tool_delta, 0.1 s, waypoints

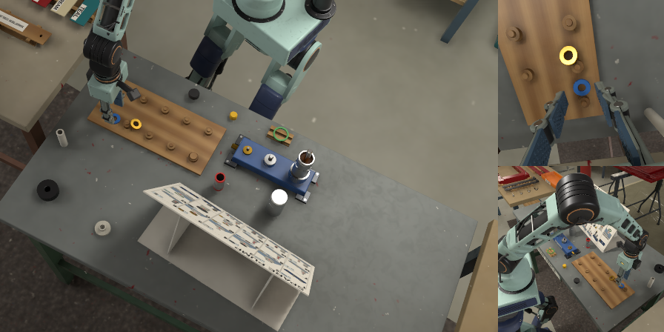R -185 1424 779, 0 100 1, -35 1 -94, 46. Base. Camera 1495, 11 91 40, 99 -12 0

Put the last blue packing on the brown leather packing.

R496500534500500500501 B500499500
